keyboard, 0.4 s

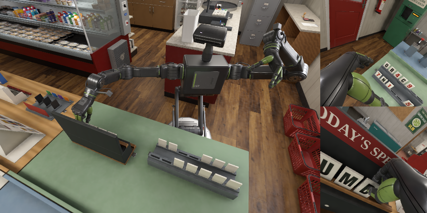R -376 612 482, -13 96 -25, -43 -28 -85, 0, tips 15 39 124, 16 56 125, 7 45 63, -10 43 55, -22 42 50. L 452 388 580, -73 55 -41, -54 -10 83, 96, tips 15 12 123, 21 -106 124, 4 -106 125, -13 -107 122, -28 -104 102. Base. Camera 787, 0 71 70, 100 0 0

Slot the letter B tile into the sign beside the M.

R> r3 w1 k7 j3 z3 thumb -1 -13 2 index -2 13 2
